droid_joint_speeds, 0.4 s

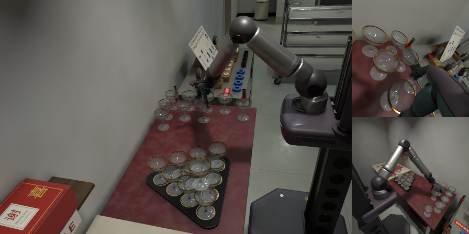R joints -7 50 -34 103 3 5 43, 548 -230 134, -1 0 -100, 56 -83 0, 95, tips 15 -8 124, 24 102 125, 6 102 125, -10 41 66, -22 40 59. Torso joints 711. Base. Camera 242 1113 960, 28 -78 -56, -96 -27 -9

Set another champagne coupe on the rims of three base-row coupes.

[0.00, 0.00, 0.00, 0.00, 0.00, -0.01, 0.00, 0.01, 0.000, 0.000, 0.000, 0.000, 0.000, 0.000, 0.000, 0.000, 0.000, 0.000, 0.000, 0.000, 0.000, 0.000, 0.000, 0.000, 0.000, 0.000, 0.000]
